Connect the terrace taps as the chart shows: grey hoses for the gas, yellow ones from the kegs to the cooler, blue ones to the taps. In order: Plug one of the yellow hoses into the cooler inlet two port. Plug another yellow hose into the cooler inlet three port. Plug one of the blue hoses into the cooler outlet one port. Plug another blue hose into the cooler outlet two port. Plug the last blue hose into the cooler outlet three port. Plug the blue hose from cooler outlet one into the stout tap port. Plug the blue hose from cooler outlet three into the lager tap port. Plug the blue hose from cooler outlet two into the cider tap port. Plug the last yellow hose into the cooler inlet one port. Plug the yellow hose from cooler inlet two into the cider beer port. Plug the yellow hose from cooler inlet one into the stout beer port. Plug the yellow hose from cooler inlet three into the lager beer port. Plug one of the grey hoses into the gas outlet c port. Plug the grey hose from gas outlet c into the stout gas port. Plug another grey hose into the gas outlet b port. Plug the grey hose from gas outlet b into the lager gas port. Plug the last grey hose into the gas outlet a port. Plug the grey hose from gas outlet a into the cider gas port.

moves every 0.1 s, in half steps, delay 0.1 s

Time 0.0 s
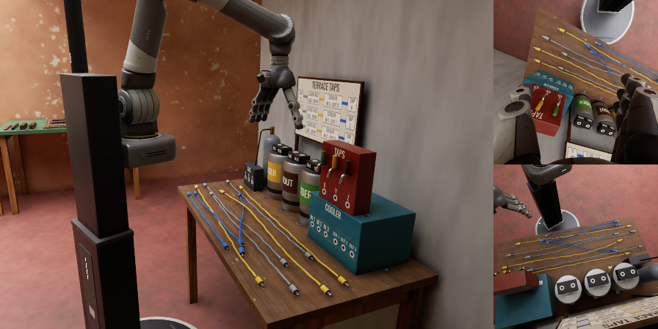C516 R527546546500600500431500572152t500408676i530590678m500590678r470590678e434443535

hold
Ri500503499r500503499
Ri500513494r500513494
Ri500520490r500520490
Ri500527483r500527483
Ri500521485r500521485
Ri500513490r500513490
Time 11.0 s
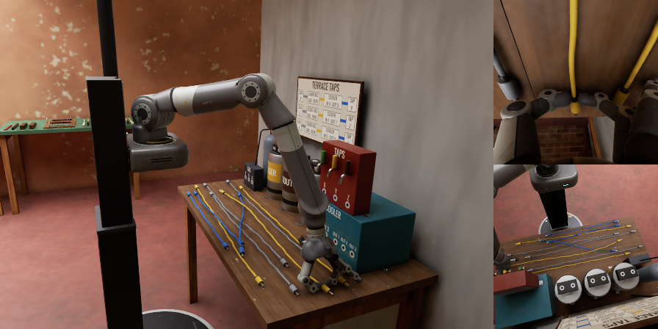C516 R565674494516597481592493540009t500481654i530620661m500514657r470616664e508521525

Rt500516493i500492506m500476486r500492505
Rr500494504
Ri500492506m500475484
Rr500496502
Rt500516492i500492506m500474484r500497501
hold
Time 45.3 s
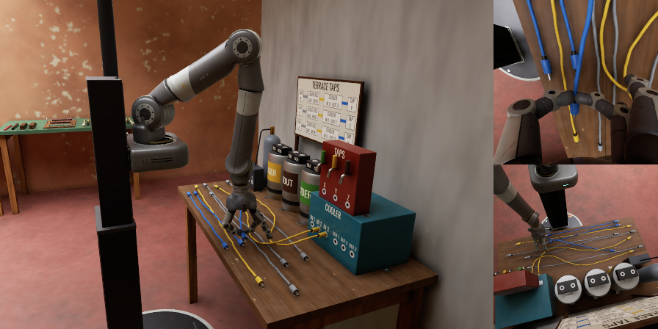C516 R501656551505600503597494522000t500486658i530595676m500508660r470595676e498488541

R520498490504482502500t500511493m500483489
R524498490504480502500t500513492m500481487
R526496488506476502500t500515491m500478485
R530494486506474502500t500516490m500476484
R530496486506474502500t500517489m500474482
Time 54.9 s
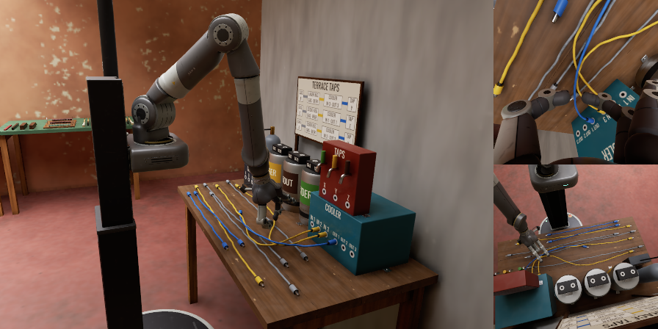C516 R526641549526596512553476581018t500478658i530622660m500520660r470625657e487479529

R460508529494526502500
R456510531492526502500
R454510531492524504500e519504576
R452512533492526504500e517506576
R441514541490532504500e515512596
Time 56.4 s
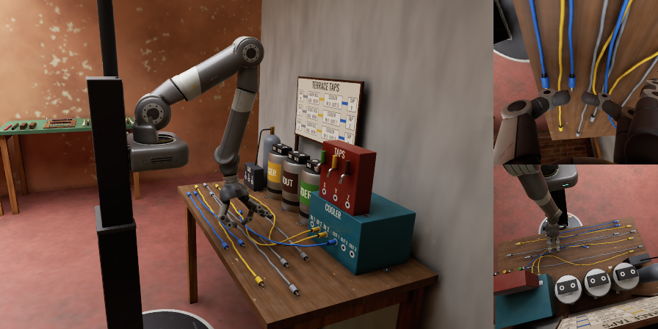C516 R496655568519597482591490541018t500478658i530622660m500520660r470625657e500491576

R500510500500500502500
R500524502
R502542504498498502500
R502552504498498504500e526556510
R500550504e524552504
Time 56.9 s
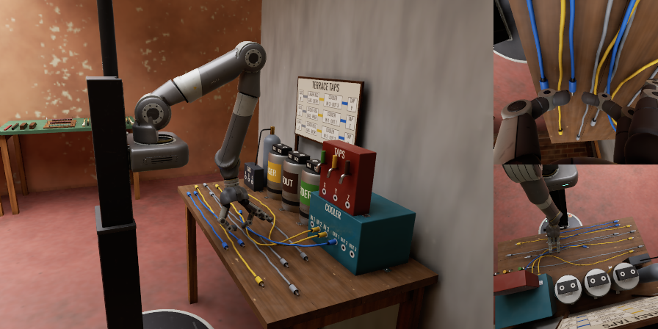C516 R496661569518597482591491541018t500478658i530622660m500520660r470625657e503497578

R500542502500500502500e520544502
R500532502e516534500
R502522502500498500500e510526500
R504514502500496500500e506516500
R508508502500494500500e502508502
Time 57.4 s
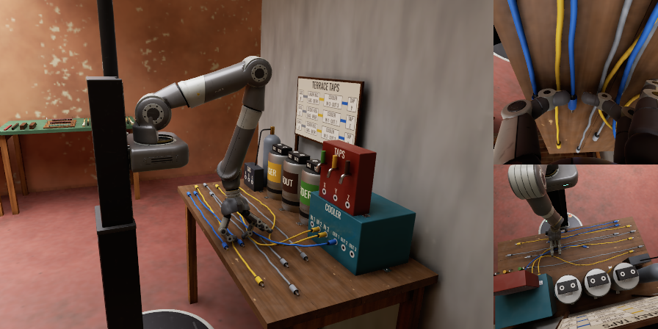C516 R496671569516597481590493542018t500478658i530622660m500520660r470625657e508508579

R512508504500494500500e502506502
R514510506500494498500
R512508504
Rt500501500
Rt500502500
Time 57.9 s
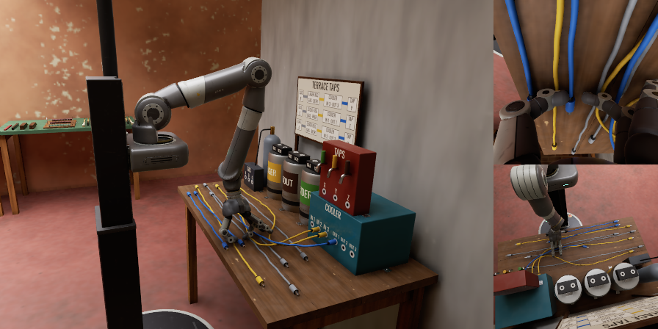C516 R497672570516597481589494546020t500477658i530622660m500520660r470625657e508509580

hold
Rt500503500
Rt500501500i500503497m500496500
Rm500495500
Rt500500501m500495500
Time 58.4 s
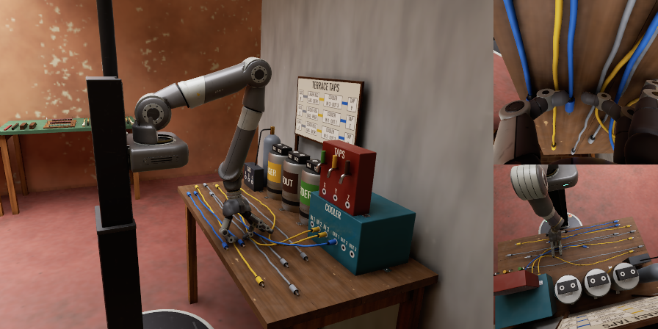C516 R497672570516597481589494546018t500476657i530622660m500518660r470625657e508509580

Rt500500501m500495500
Rm500495500
Rm500495500
Rm500495500
Rm500495500
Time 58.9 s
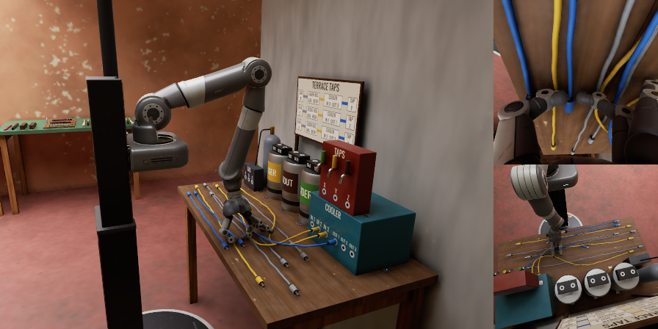C516 R498672570516597481589494546011t500476657i530621660m500510660r470625657e508509580

Rm500495500
Rm500495500
Rt500505499i500503497m500497498r500499500
Rt500511497i500501499m500489493r500496503
Rt500506499i500503497m500495497r500499500
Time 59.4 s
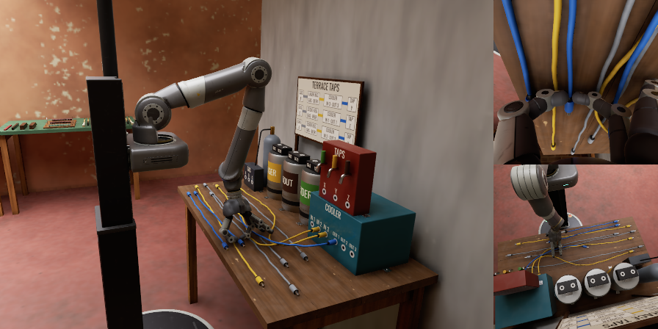C516 R498672570516597481589494546004t500477657i530620661m500504659r470623658e508509580

Rt500511496i500501499m500486492r500496503
R506506502t500517492i500498502m500477484r500495504
Rt500519490i500494504m500474480r500493505
Rt500520490i500493505r500492506
Ri500492506r500492505
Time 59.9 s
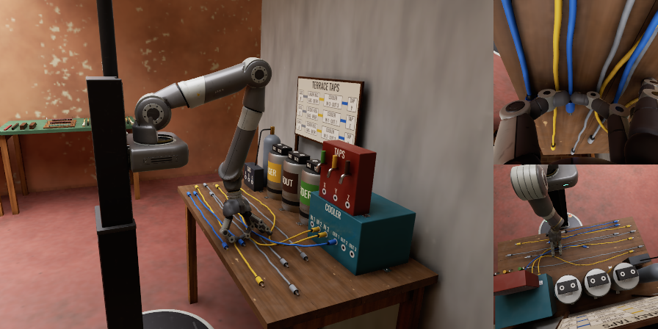C516 R498672570516597481589494546000t500479657i530616664m500502659r470616663e508509580

Ri500492505r500492505
Ri500492505r500492505
Rt500520489i500493505
Ri500492505r500494503
R502506500r500494503
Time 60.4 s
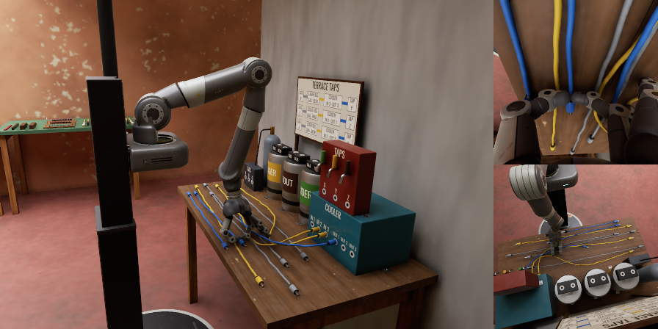C516 R498672570517597482589493546000t500479658i530613666m500502659r470605670e508509579

R502494500i500492505r500495503
R502480500i500492505
R502458500i500492505r500496502
R500440500t500518490i500493504m500476481r500495503
R500444500t500515492i500493504m500480486r500494503
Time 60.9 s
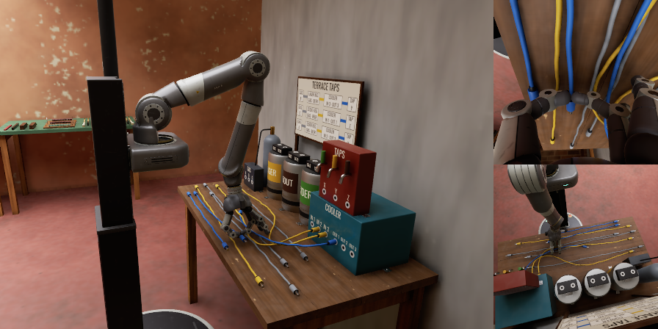C516 R498665570517597482588493546000t500480658i530603673m500502660r470598674e506504580

R500460500t500514493m500482487r500495503
R500480500t500516491i500497501m500479484r500498501
Rt500513493i500498501m500483488r500497501
Rt500510495i500498501m500487491r500499501
Ri500498501r500501500
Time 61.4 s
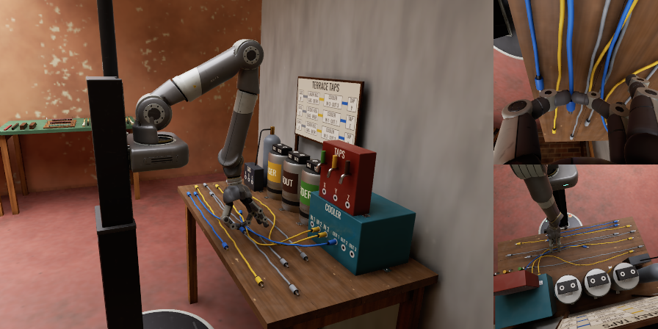C516 R498658570517597482588493546000t500480659i530597676m500503661r470592677e500493581

Rt500511494i500499500
Rr500501499
Rr500501499
Ri500499500
R500498500
R500482500r500501500e490480494
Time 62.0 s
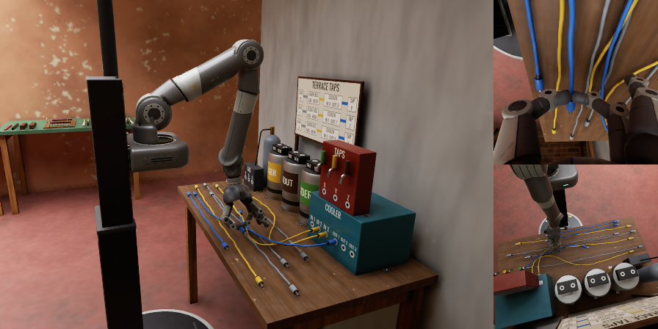C516 R498658570517597482588493546000t500480659i530595676m500503661r470594677e500493581

R502462498500498500500
R510436492500494500500
R520414484500490500500
R542408469500480498500m500485489
R561416453500470498500t500513492m500482487
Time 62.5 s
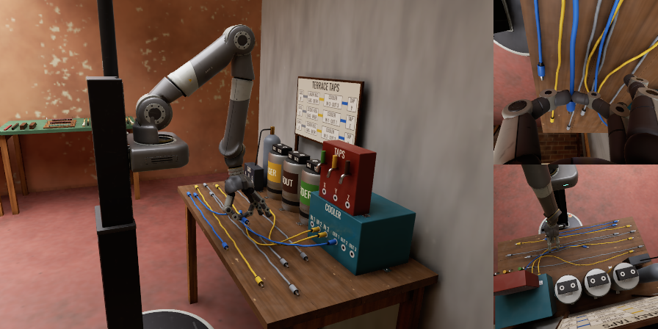C516 R501645569518597483586493550000t500480659i530594676m500503661r470595676e490479580

R559436453500472498500t500515491m500480485
R547454463500478498500t500517490m500477482
R540462471500480498500t500518489m500475480
R540462471500482498500t500520487m500473477
R540462469500482496500
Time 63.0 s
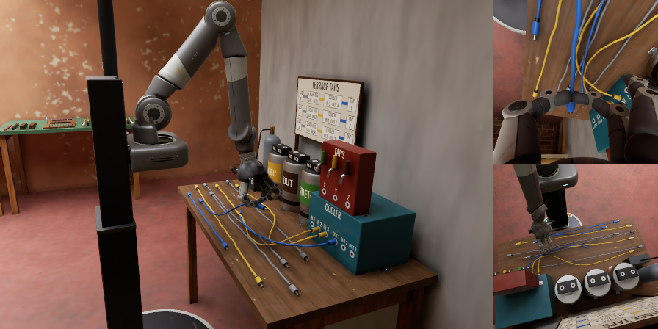C516 R515628558524596488571490570000t500481659i530594676m500503661r470595676e476465570

R540462471500480496500
R540462471500480498500m500473478
R540462471500482498500
R542462469500482498500
R540462469502480498500
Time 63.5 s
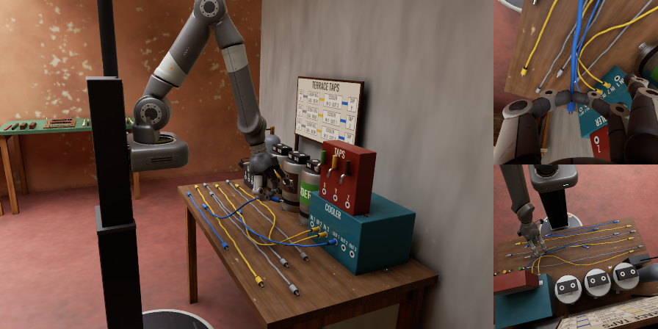C516 R526617550528596493557489581000t500481659i530594676m500503661r470595676e470459561

R540462469502480498500
R540464469500480496500
R542468469502478496500
R542474467502478498500e495504452
R542478465502476498500e501508456
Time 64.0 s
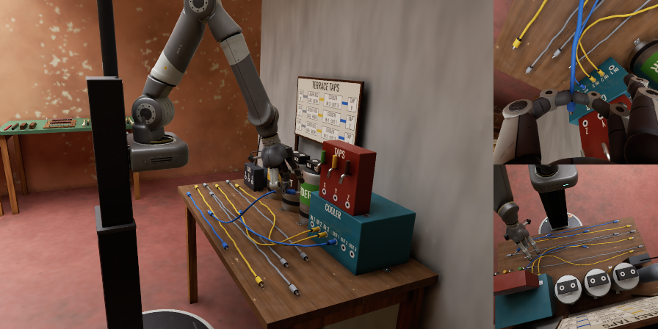C516 R539606540531595501537487592000t500481659i530594676m500503661r470595676e465457547

R542482469504476498500
R540498467504476500500
R536514467506474500500
R534524468506474500500
R534530466506472500500
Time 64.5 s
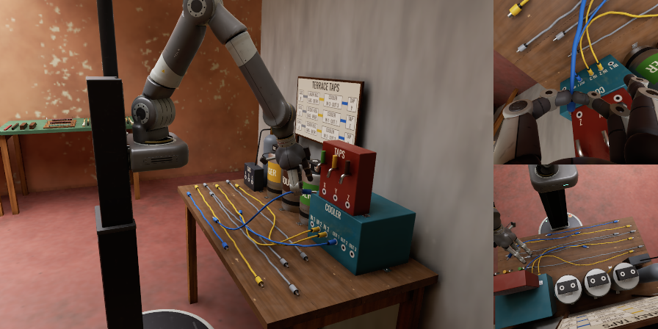C516 R549605533530595510516484597000t500481659i530594676m500503661r470595676e468462534

R532558468508470502500e545564423
R528590466510466504500e555588413
R524608468512466504500e557604413
R518614472512470504500e553612421
R514616476512470504500e549620433
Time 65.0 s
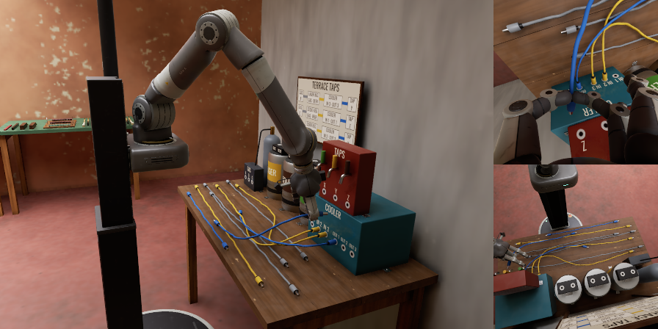C516 R557624524522594526487476596000t500481659i530594676m500503661r470595676e481482513

R514618478512470504500
R526604486508476504500
R540582501504484502500
R542552515502490500500
R536528516
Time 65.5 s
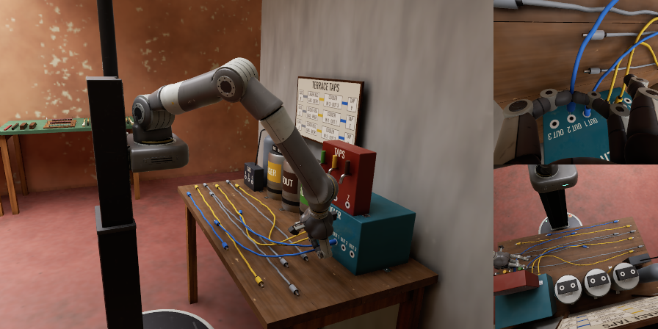C516 R564653520509592539466466588000t500481659i530594676m500503661r470595676e494515502

R524510510t500519488
R510502506t500517489m500475480r500499500
Rt500514491i500497501m500480485r500497501
Rt500511494i500496502m500485490r500496502
Rt500510494i500498501m500486490r500498501
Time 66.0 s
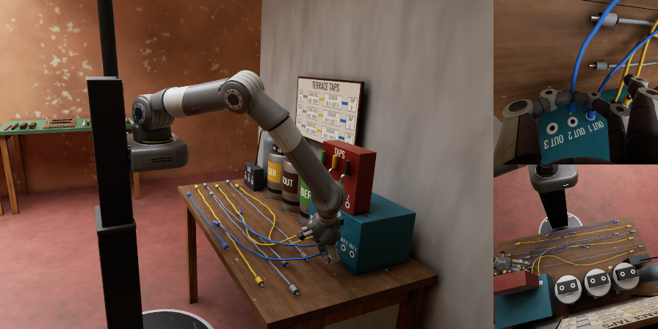C516 R569657523509591540464466587000t500481659i530594677m500503661r470593677e498520504

Ri500501500r500501500
Ri500502499r500502499
Ri500502499r500502499
R506496502500496498500
R514494506500494496500r500501499
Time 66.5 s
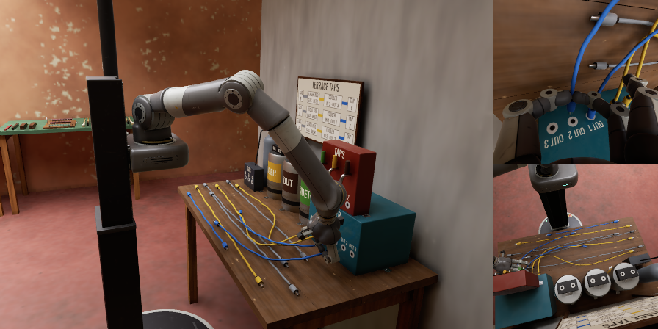C516 R569657523509591539464466587000t500481659i530593677m500504661r470593677e497520504

R518492508500494496500
R518490508500492496500
R516494506i500501500r500501500
R514502508500498498500
R512506508
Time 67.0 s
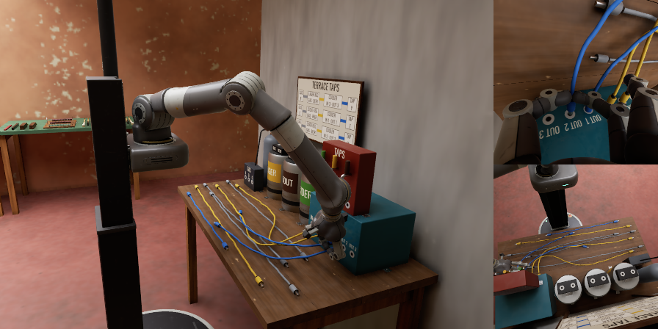C516 R574656525510591540458467585000t500481659i530595677m500504661r470595676e499522505

R512506508
R512504506
R514500506502498498500
R510498504
R506498502500498500500t500512493m500482487
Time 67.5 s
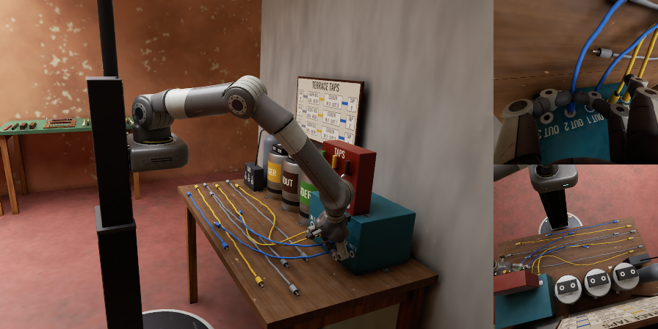C516 R577657526510591541457467584000t500481659i530595677m500504661r470595676e500524506

Rt500514492m500480485
Rt500516490m500477482
Rt500518489m500474480
Rt500519487m500472477
R512498506
R520498510
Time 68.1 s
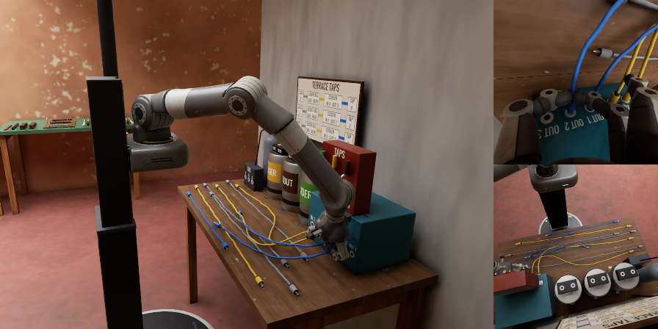C516 R577657526509591541457467584000t500481659i530595677m500504661r470595676e500525506

R524496512
R526496512t500519488
R532494514
R536492516
R538490516
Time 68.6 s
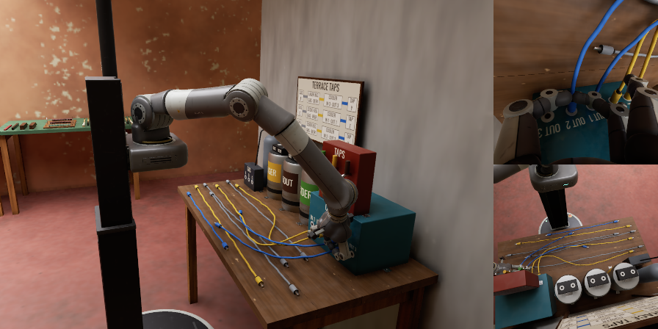C516 R578657526509591541458466584000t500482658i530595677m500504661r470595676e502527508

hold
R538490518
hold
hold
R534492518
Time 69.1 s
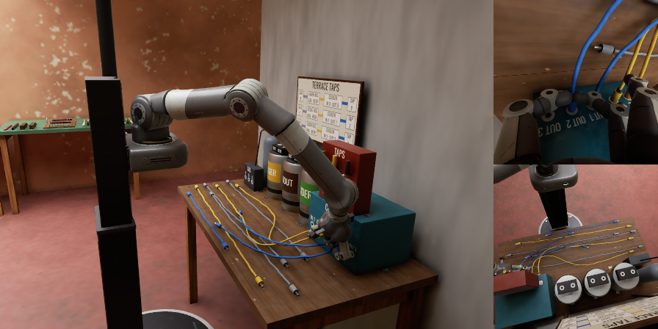C516 R579656526509591540458467585000t500482658i530595677m500504661r470595676e502527508

hold
R534492516
R530494514500500496500m500472478
R532496516
R530494518
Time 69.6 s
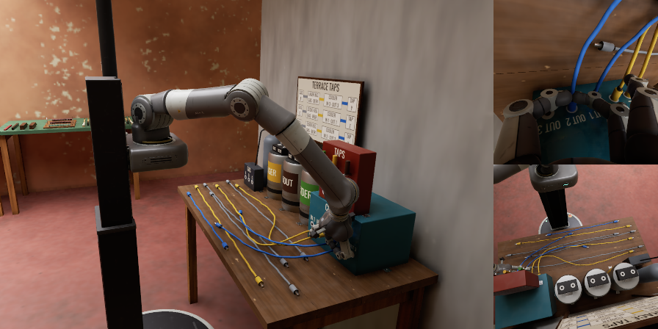C516 R580656527509591540459467585000t500482658i530595677m500504661r470595676e502526509

R532494520
R532492522
R532490520
R532490516
R534490514
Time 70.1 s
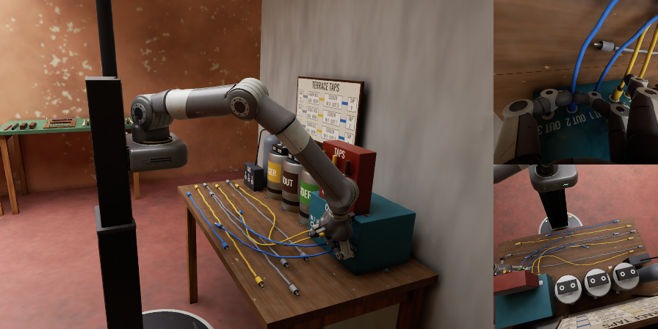C516 R580656527509591540460467585000t500482659i530595677m500504661r470595676e502526509

hold
hold
R522492512
R510494508
R500498504
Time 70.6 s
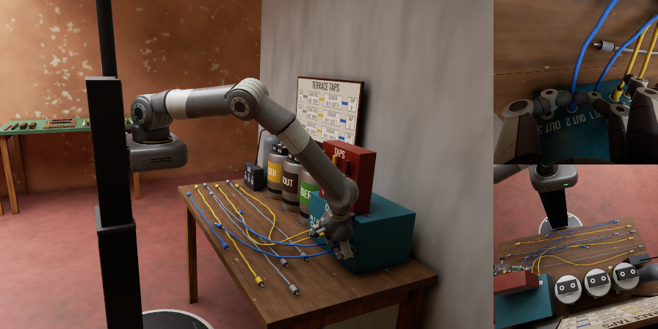C516 R580656527509591540459467585000t500482659i530595677m500504661r470595676e502526509

R492500500
R492502498
R494502498t500518489i500499500m500474480r500499500
R494500496t500518488m500474479
Rt500519487m500472477
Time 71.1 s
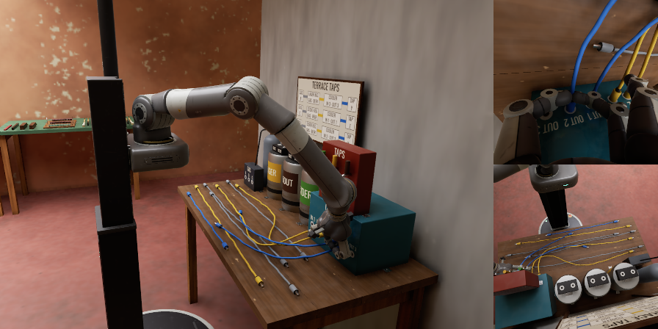C516 R579656527510591540458467584000t500482659i530594677m500504661r470594677e501525507

Rr500501500
Ri500501500
R496502498i500501499m500473478
R498502498t500514491i500508496m500482485r500508496
R498500498t500504496i500519490m500501495r500517491
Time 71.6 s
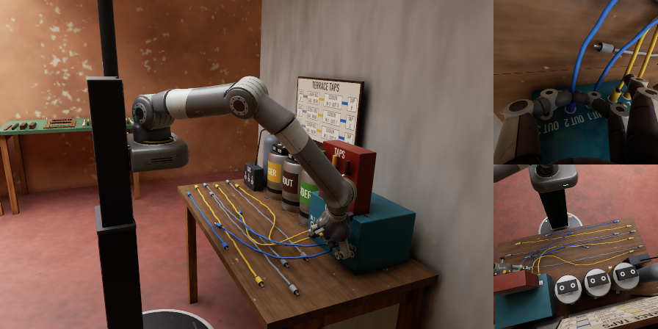C516 R579656527510591540457467584000t500482659i530594677m500504661r470595676e501525507

R498496498t500498499i500522487m500514499r500521487
R496490496t500496499i500520486m500516499r500518488
R490474486t500495500m500514501r500514489
R480458476t500497500i500508493m500506501r500509493
R457450459t500499500m500501500
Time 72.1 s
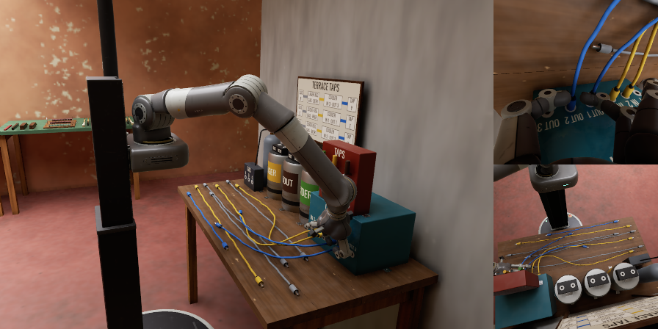C516 R578654526510591540458467585017t500479658i530621660m500519659r470620661e500523507

R433448449500502502500m500499500
R413458457498510502500e437426459
R404474479492520502500
R412494515486534502500
R427508547482544502500
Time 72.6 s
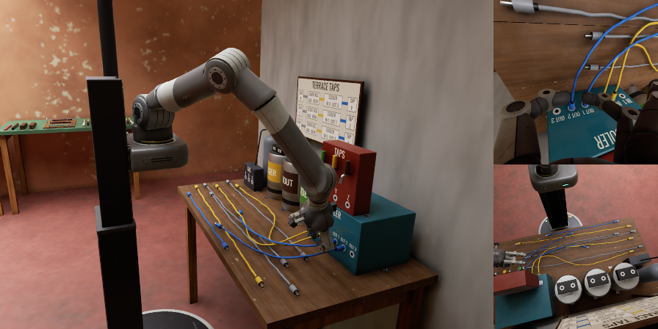C516 R557642516515593534468472590019t500478657i530625657m500520660r470625657e484499500

R445512551484540502500
R457510537488530502500
R464508529490524502500
R466508530490524502500
R468508532488524502500
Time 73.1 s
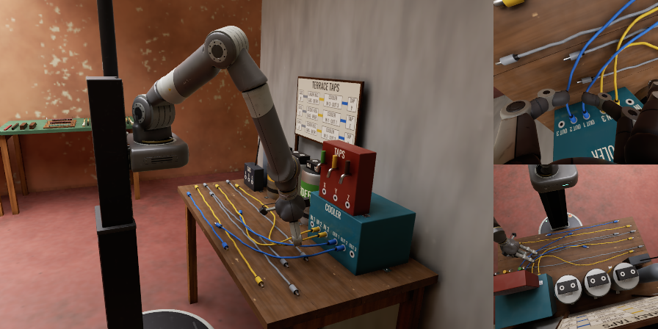C516 R544645526522596518497482598019t500478657i530625657m500520660r470625657e486489511

R468508532488524502500
R468508530490524502500
R468508530490524502500
R466510536488526502500
R461510537486528502500
